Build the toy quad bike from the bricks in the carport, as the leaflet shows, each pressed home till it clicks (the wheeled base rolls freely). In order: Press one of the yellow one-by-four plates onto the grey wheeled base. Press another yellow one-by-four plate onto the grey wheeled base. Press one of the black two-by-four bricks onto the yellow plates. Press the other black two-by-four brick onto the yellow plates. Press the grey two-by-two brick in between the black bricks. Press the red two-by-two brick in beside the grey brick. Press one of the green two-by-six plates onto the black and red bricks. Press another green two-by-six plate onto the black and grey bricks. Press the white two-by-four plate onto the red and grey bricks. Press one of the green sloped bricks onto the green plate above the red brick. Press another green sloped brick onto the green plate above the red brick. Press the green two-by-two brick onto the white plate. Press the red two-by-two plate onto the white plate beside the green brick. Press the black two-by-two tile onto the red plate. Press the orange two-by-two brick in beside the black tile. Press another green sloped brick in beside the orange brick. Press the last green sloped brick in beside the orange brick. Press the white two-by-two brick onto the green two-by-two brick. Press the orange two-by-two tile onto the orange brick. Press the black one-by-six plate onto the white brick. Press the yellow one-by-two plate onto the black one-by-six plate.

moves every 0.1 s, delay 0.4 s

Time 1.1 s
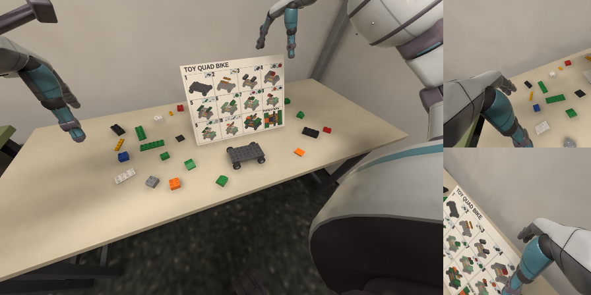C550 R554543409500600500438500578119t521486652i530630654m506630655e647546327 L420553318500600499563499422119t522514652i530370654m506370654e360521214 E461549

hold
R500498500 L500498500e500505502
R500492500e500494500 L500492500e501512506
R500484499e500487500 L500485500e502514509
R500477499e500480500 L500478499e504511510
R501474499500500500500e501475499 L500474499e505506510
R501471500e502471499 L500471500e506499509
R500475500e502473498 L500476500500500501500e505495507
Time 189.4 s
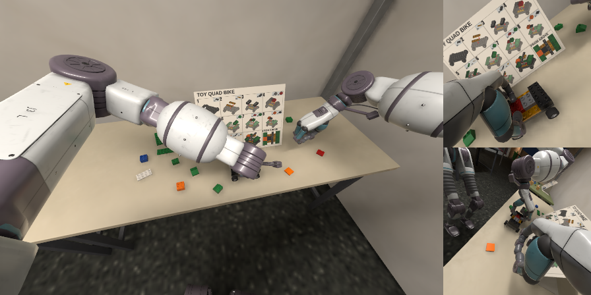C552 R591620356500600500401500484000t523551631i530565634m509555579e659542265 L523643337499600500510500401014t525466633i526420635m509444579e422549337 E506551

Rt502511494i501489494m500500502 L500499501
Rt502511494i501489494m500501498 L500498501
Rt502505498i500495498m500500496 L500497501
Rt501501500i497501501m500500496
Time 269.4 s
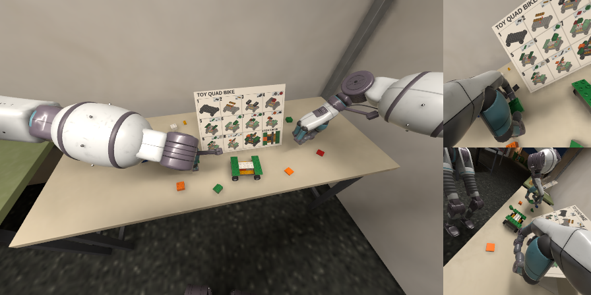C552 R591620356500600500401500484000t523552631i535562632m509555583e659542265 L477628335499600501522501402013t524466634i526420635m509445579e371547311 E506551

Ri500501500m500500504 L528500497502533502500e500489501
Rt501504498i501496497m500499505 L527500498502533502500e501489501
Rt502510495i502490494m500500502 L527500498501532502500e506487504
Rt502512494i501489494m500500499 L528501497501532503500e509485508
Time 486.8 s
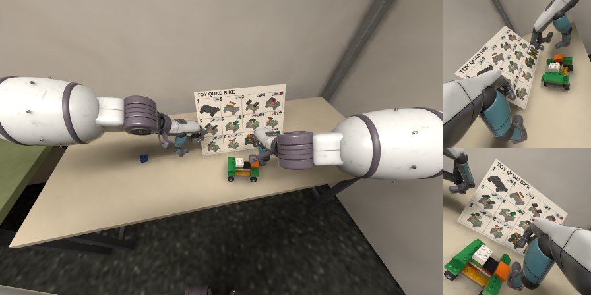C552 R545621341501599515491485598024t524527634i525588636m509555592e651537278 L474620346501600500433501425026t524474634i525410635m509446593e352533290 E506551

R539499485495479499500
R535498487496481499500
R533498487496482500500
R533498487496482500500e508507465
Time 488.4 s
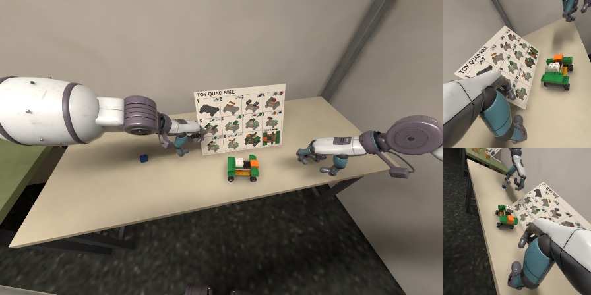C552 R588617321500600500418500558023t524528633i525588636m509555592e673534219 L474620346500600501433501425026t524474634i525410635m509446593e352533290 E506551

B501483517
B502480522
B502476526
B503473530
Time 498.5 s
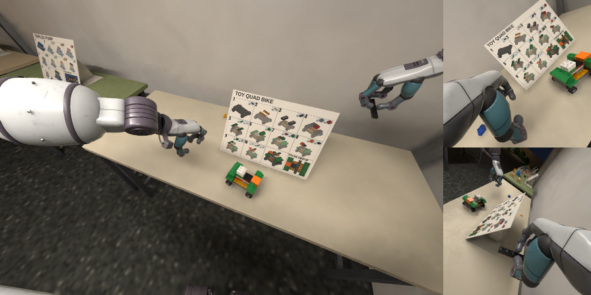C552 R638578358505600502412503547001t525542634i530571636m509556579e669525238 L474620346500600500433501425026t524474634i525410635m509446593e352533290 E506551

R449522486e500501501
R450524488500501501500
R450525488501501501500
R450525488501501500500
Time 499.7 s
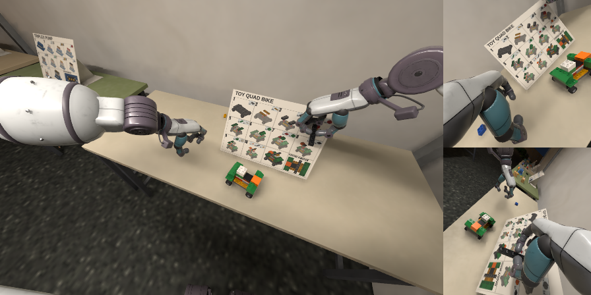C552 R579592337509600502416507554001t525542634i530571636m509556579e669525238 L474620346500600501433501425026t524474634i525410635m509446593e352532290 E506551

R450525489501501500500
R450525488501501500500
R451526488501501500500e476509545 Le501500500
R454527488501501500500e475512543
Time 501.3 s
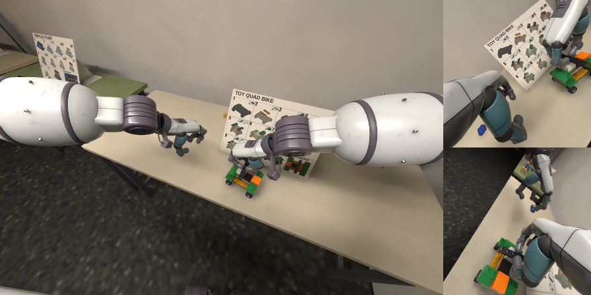C552 R527624325511599503419507558001t525542634i530571636m509556579e648532281 L474619346500600501433501425026t524474634i525410635m509446593e351533290 E506551

R500504500
R501503501e498499501
R501501502
R501500502
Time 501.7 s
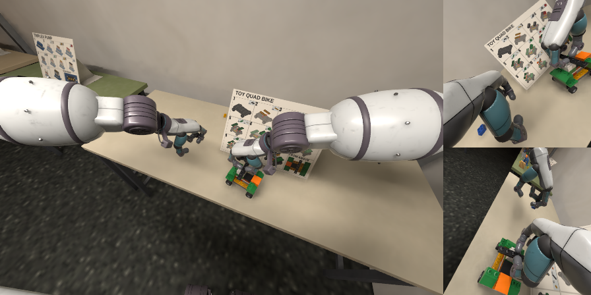C552 R526624324512599496422512561001t525542634i530571636m509556579e647532283 L474619345500600501433501425026t524474634i525410635m509446593e351533290 E506551

R501501501
R500500500
R500500499
hold
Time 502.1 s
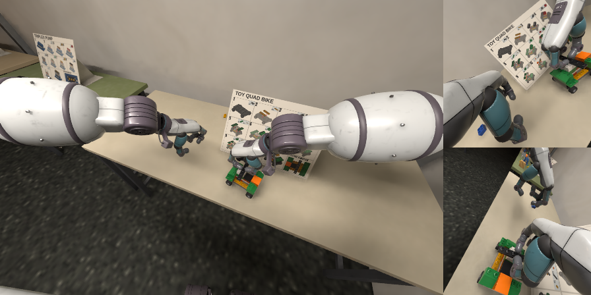C552 R526626325512599496422512561001t525542634i530571636m509556579e646532284 L474620346500600501433501425026t524474634i525410635m509446593e351533290 E506551

R501500501
R501501502496500502500
R502501502492500505500t504515492
R502502503491501506500
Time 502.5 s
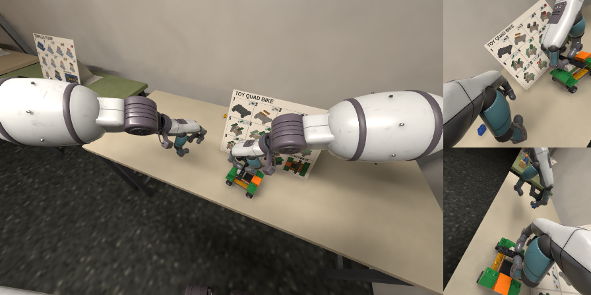C552 R527626325512599496422512561001t525542634i530571636m509556579e646532284 L474620346500600501433501425026t524474634i525410635m509446593e351533290 E506551

R502502503491501506500
R501503502492500506500
R501503501493500505500
R500503500495500503500e500501500
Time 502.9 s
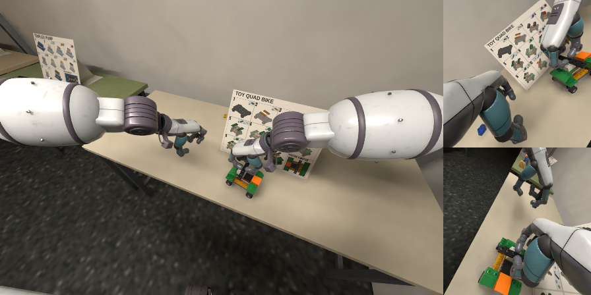C552 R527626325509599491422513561001t525542634i530571636m509556579e647532283 L474620346500600501433501425026t524474634i525410635m509446593e352533290 E506551

R500504499
R500504499
R500505500
R500505500
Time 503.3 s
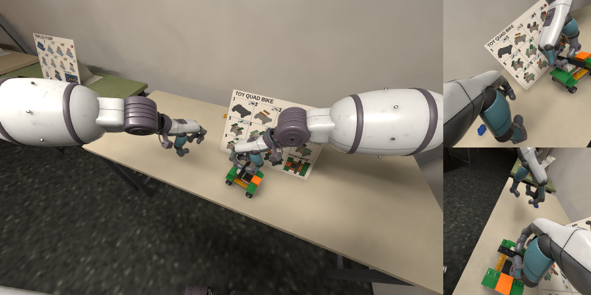C552 R527627326501598480421513560001t526542634i530571636m509556579e648533282 L474620346500600501433501425026t524474634i525410635m509446593e351533290 E506551

hold
hold
R501503499
hold
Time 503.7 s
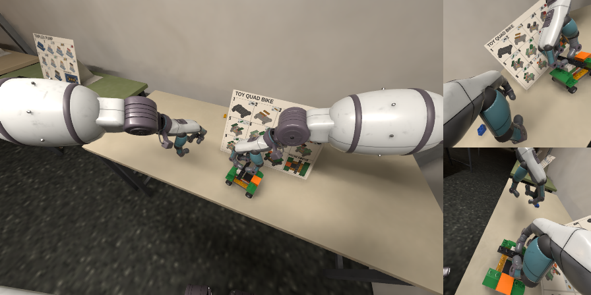C552 R527627326499597478421513559001t527541634i530570635m509556579e648533282 L474620346500600501433501425026t524474634i525410635m509446593e351533290 E506551

hold
hold
R500502500t501508496i499493496
R500501500t501500500i500499500
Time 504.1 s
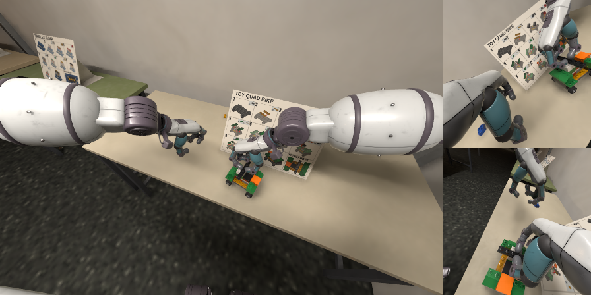C552 R527627326499597478421513559002t527541634i530570635m509556579e648533282 L474620346500600501433501425026t524474634i525410635m509446593e352533290 E506551

Rt500499500i500501500
R500500500
R500497500t500499500i500502500
R500493500t500498500i500502500
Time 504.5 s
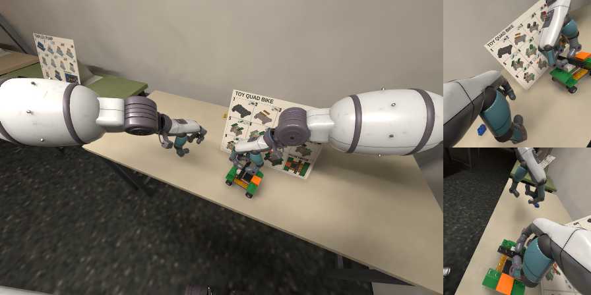C552 R527627325499597478421513559002t526541634i530570635m509556579e648533282 L474620346500600501433501425026t524474634i525410635m509446593e351533290 E506551

R499492500502500501500t499495499i499507500m500499505
R498494500503499502500i498508500m500498509
R498496500505499503500t498498499i497507500m500498509e504498495
R497497500507499503500m500500507e505500494
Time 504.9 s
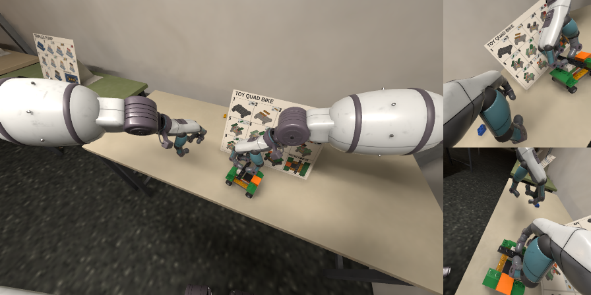C552 R527627325500597477421513559003t527540634i530571635m509556579e648533282 L474620346500600501433501425026t524474634i525410635m509446593e351533290 E506551

R497498500507499503500m500501505
R497498500507499503500i499500500
R497499500507499504500
R496499501508499504500
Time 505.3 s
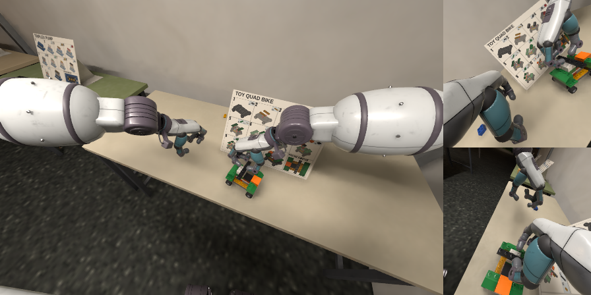C552 R526624326497598481420509559010t526536633i528579635m509554587e649532280 L474620346500600501433501425026t524474634i525410635m509446593e351533290 E506551

R496500501508499503500m499500501
R496499500508499503500
R497499500507499503500
R497499500507499504500
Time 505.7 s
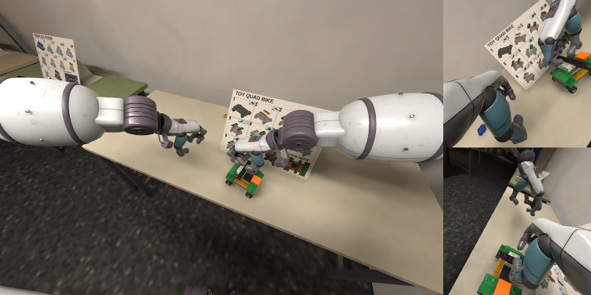C552 R525623326493599492419500558011t525536633i526580635m509555592e652534277 L474620346500600501433501425026t524474634i525410635m509446593e351533290 E506551

R497499500507499503500
R498500500505499502500
R499500500503499501500
hold
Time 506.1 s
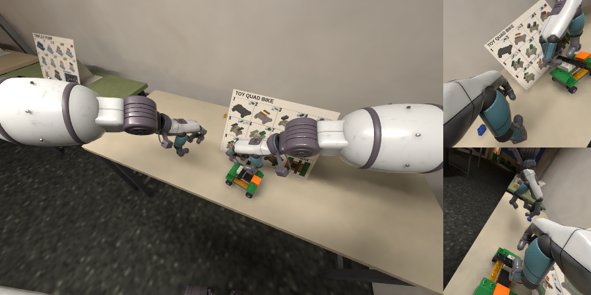C552 R523623327489599502418490557011t525536633i526580635m508555593e654538274 L474620346500600501433501425026t524474634i525410635m509446593e351533290 E506551

hold
R500503502
R500506502500501501500
R500507502
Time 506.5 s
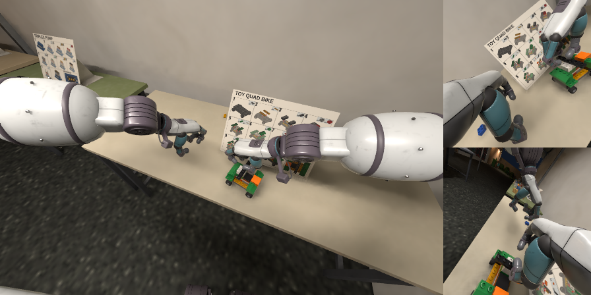C552 R522623327486599509418483555011t525536633i526580635m508555593e655542272 L474620346500600501433501425026t524474634i525410635m509446593e351533290 E506551

R500507501e499503501
R500508500e497501503
R500509500t499499501e498503502
R500510500t499498502e500507500
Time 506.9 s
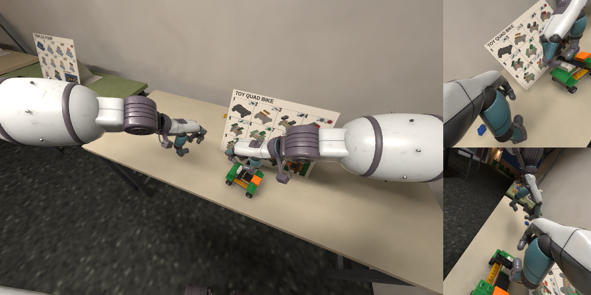C552 R522624328486598510418483555011t525536633i526580635m508555593e655543272 L474620346500600501433501425026t524474634i525410635m509446593e351533290 E506551

R501512500t499496503
Rt500494505
Rt500491506
R501507500t500489507
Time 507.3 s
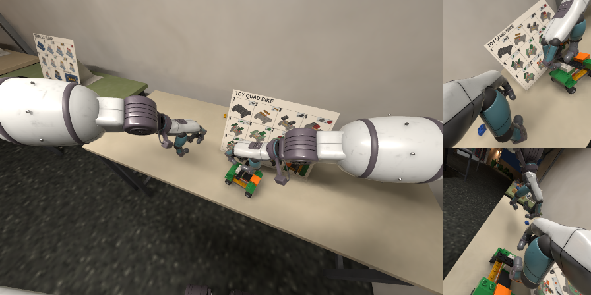C552 R522626328485598510418482555008t525539631i526580635m508555593e655544273 L474620346500600501433501425026t524474634i525410635m509446593e352533290 E506551

R501505500t500488508
R500503500t500488507
R500503501t500488507
R500502501t500489506
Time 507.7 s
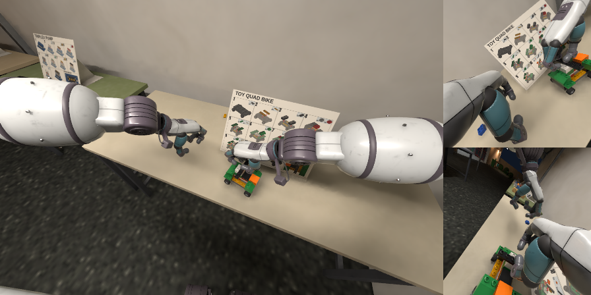C552 R522626328486598510418483555004t524543629i526580635m508555593e655544273 L474620346500600501433501425026t524474634i525410635m509446593e351533290 E506551

R501502500
R501503500t499493504
hold
Rt500497502
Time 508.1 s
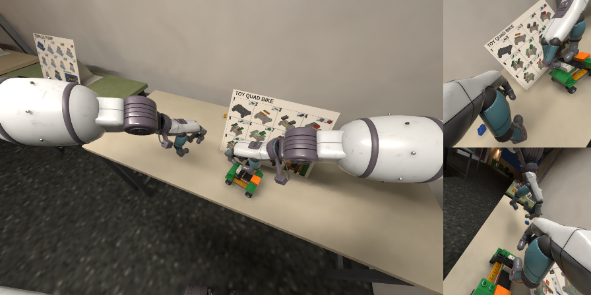C552 R522625328486599510418483555011t524536633i526580635m508555593e655543273 L474620346500600501433501425026t524474634i525410635m509446593e351533290 E506551

hold
Rt500498501 L500501503500499500500
R500501500t499499501 L499504515500496500500
R500497500500500500500 L499509529500492500500e510500514
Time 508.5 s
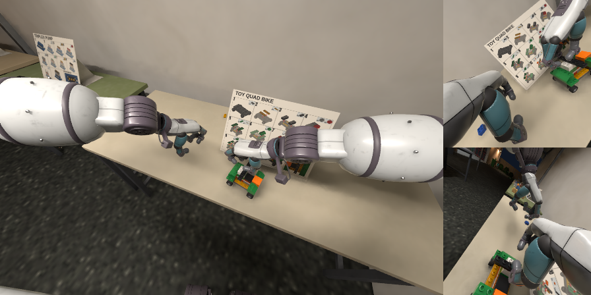C552 R522624328486599510418483555015t524532635i526580635m508555593e655543273 L474620346500600501433501425026t524474634i525410635m509446593e351533290 E506551

R500492500t499500500 L498513543500488500500e515502520
R503487500t500503498 L498514551500486500500e519504524
R517486498500500499500t501504497 L499513554500487500500e522505526
R534491495499500498500 L500512554500488500500e523505526
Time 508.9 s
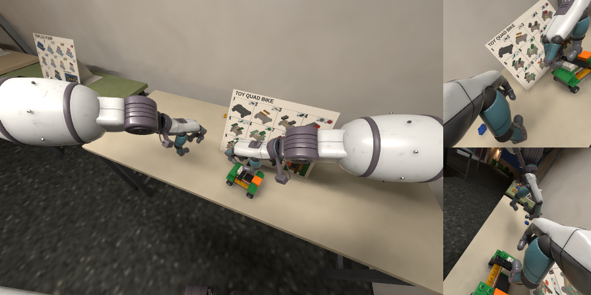C552 R522624328486599510418483555015t524532635i526580635m508555593e655543273 L474620348500600501435501424026t524474634i525410635m509446593e352534291 E506551

R548494494498500497500 L502508555501489500500e525505526
R554499492497500497500 L504508555501491500500e526504526
R556501493497500497500 L505508556501492500500e529503527
R557502493497500496500 L506507557501493500500e531504527
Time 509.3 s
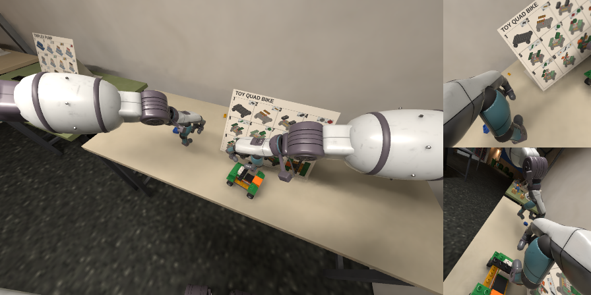C552 R524620327487599509418484555013t524534634i526580635m508555593e657539270 L474626367500600500449500414026t524474634i525410635m509446593e360534300 E506551

R557502493497500496500 L506506556501493500500e532505526
R557502492497500496500 L506506555501494500500e533506525
R557502492497500496500 L507505556501494500500e534506524
R555501492497500496500 L507505556501494500500e535507523
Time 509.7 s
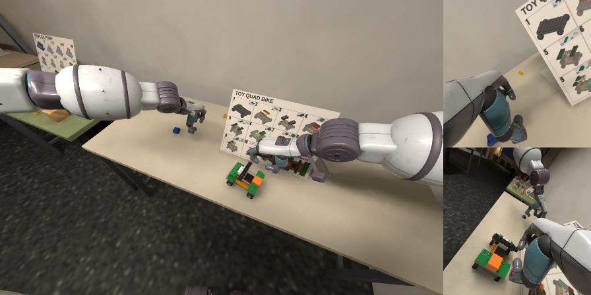C552 R545619324490599507418488556011t524536633i526580635m508555593e665533252 L475629389500600499461499408026t524474634i525410635m509446593e370535311 E506551

R549502493497500496500 L507507556501494500500e538510523
R541501495497500496500 L507507556501494500500e541510522
R529501497 L509507555501494500500e545511522
R518501498 L511507553502494501500e547513520
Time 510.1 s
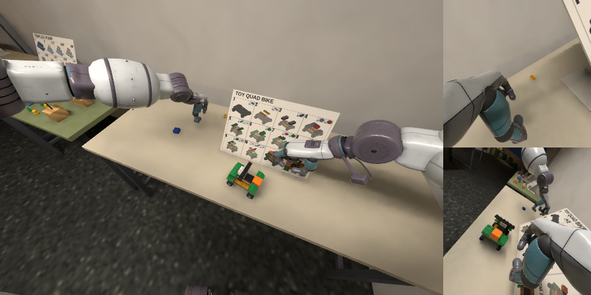C552 R568619321495600504417494556011t524536633i526580635m508555593e672533231 L478632412501600499470499405026t524474634i525410635m509446593e384537321 E506551

R508501499499500499500 L516509545502495501500e547515518
R503499500 L521507535502496500500e543514514
L526508516501497500500e534510510
L530508499e523504506
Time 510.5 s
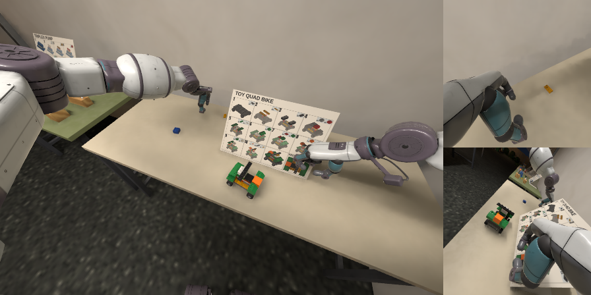C552 R585620318499600501417498556011t524536633i526580635m508555593e673536218 L481634435501600499478499403026t524474634i525410635m509446593e401541330 E506551

L532509487
L530511481
L520513481
L511513482
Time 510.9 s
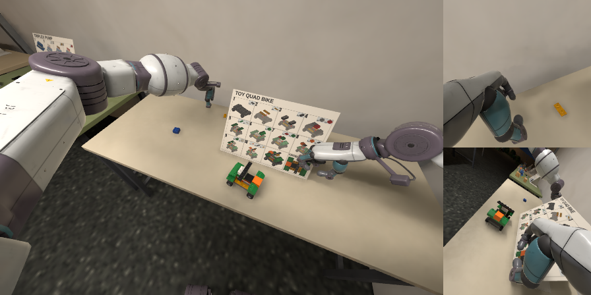C552 R587620318500600500417500556011t524536633i526580635m508555593e674536216 L489637449501600499483499401026t524474634i525410635m509446593e418546336 E506551

L503510489
hold
hold
L500499500
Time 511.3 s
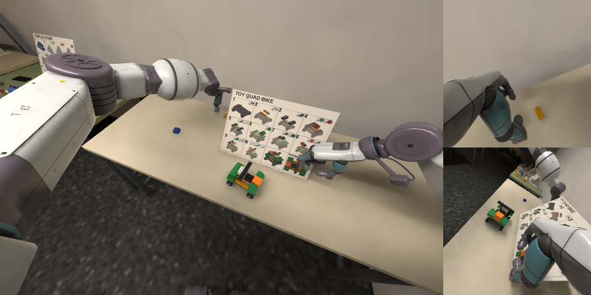C552 R587620318500600500417500556011t524536633i526580635m508555593e673536217 L501641442500600500484500401026t524474634i525410635m509446593e422548337 E506551

L502501500
L510507498e509501502
L518513496500501500500
L519517496500502500500
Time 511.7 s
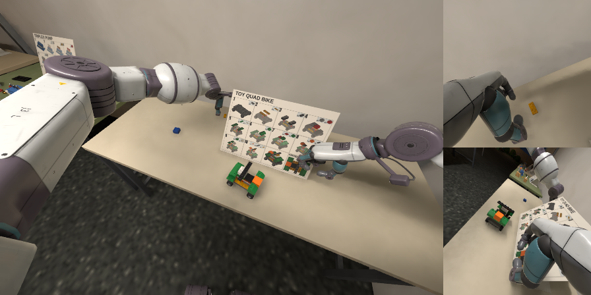C552 R587620318500600500417500556011t524536633i526580635m508555593e674536217 L502644440500600500484500401026t524474634i525410635m509446593e421549336 E506551

L513518498
L506518499
R499500500 L502516499
L500509500
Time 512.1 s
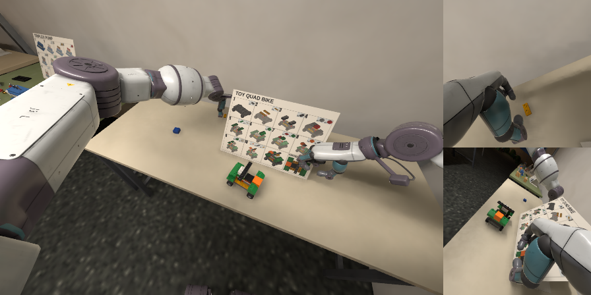C552 R587620318500600500417500556011t524536633i526580635m508555593e674536217 L507647439500600500483500401026t524474634i525410635m509446593e424549337 E506551

hold
hold
L499501500t500496500i500503501
L499500500500501500500t500495500i500504501
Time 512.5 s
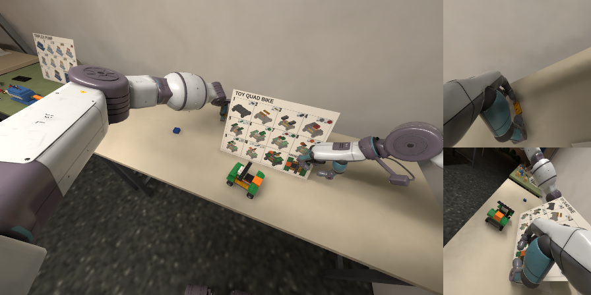C552 R587620318500600500417500556011t524536633i526580635m508555593e674536217 L509654438500600500482500402025t524474634i525410634m509446593e428554337 E506551

Lt500495500
Li501505500
Lt500498500i501505500
Lt500498500i501505500
Lt499498499i500505500
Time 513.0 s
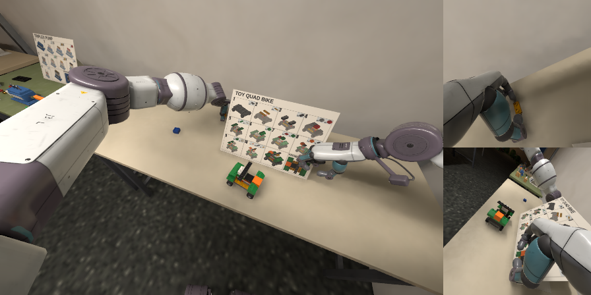C552 R587620318500600500417500556011t524536633i526580635m508555593e674536217 L509654438501600500482500402021t524471634i525413635m509446593e427555337 E506551

Lt499497499i500505500
Lt500499499i500502499
Lt501498499m500500498
Lt501496499i501504499m500500497
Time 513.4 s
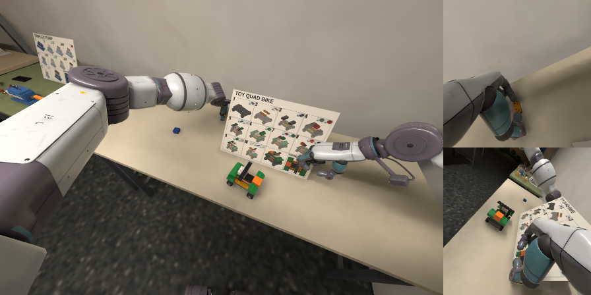C552 R587620318500600500417500556011t524536633i526580635m508555593e674536217 L509654438501600500481500402015t525468634i526419635m509446593e427555337 E506551

Lm500500497
L500497500m500500497
L500494501t500496499i500505498m500500497e500493501
L500491501t500495498i501506497
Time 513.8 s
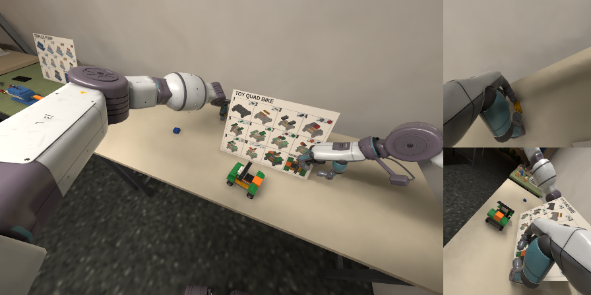C552 R587620318500600500417500556011t524536633i526580635m508555593e674536217 L509654438500600500481500402013t524467633i526420635m509446592e427555337 E506551

L500489502
L499487504t500493497i501507497m500500498
L498483507
L494476512t500492497i501508497m500500498
